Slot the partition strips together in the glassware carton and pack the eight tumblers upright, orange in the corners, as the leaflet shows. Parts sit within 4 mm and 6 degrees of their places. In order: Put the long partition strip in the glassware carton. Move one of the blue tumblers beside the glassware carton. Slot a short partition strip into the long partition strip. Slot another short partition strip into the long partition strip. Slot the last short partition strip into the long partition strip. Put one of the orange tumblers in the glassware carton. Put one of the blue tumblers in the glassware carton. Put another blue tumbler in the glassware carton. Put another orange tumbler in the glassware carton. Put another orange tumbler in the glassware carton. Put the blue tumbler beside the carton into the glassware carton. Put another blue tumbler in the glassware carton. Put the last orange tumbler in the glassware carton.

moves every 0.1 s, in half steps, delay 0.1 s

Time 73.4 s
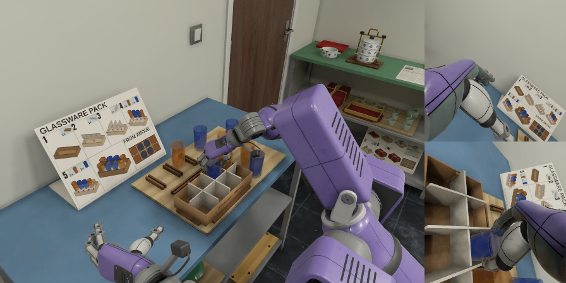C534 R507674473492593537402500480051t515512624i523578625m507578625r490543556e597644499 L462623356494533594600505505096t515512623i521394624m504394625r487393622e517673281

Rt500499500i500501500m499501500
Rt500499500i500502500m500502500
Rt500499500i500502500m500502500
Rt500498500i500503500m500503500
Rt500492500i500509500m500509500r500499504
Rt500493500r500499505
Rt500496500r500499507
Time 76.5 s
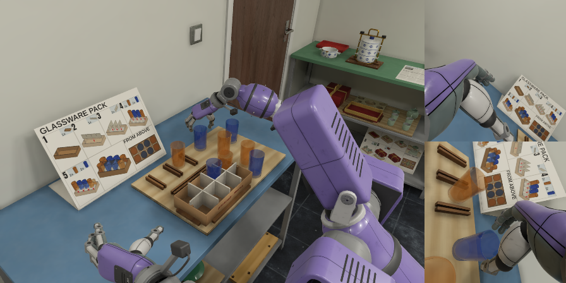C534 R494673532493593536402500480060t515509624i523584625m506584626r490540566e587646497 L462623356494533594600505505096t515512623i521394624m504394625r487393622e517673281

R498518500i500495500m500495500
Rt500504500i500495500m500495500
Rt500499500i500495500m500495500
Ri500495500m500494500
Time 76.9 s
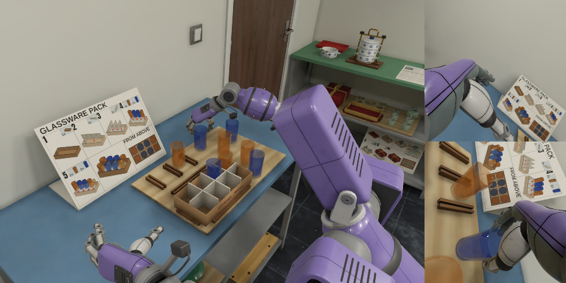C534 R494675532493593536402500480053t515511624i523579625m506579626r490540566e587647497 L462623356494533594600505505096t515512623i521394624m504394625r487393622e517673281

Rt500501500i500499500m500499500
Rt501509500i500499500m500499499r500500499
Rt501516499i500497500m500497499r500500497
Rt501517498i499494499m500494498
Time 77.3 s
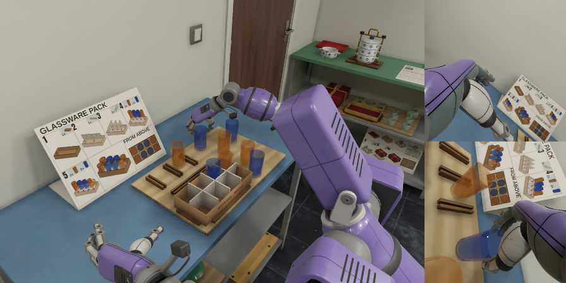C534 R494675532493593536402500480051t515512625i524579626m506578625r490540565e587647497 L462623356494533594600505505096t515512623i521394624m504394625r487393622e517673281

R500498498t501515498i499493499m500493498r500500497
R500482490t501515498i499491499m500491498r500500497
R500462476
R502448450r500500497
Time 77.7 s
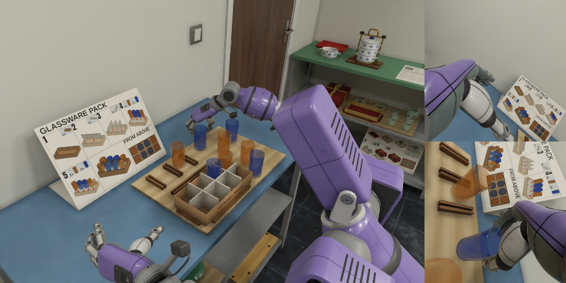C534 R494673530493593535402500480050t515513624i524578626m506578625r490541562e587646497 L462623356494533594600505505096t515512623i521394624m504394625r487393622e517673281

R504444428e516470502
R504444416r500501497
R504444412
R504446408
